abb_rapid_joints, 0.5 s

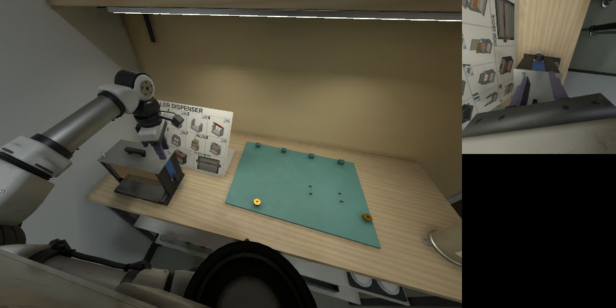R joints -102 105 77 106 72 97 63, 559 337 226, 0 1 -100, -94 -34 0, 39. Torso joints 671. Base. Head 14 46. Camera 248 19 604, 67 17 -72, 24 -97 0
MoveAbsJ [-102.0,105.0,77.5,106.3,72.5,97.3,62.9], vmax, fine, tool0;
g_MoveTo 38.7;
Set_torso [671.5];
Set_base [0.0,0.0,0.0];
Set_head [13.9,46.1];

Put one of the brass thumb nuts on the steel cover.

MoveAbsJ [-98.1,108.4,81.0,125.9,70.1,86.2,11.8], vmax, fine, tool0;
g_MoveTo 44.6;
Set_base [-0.2,0.0,0.0];
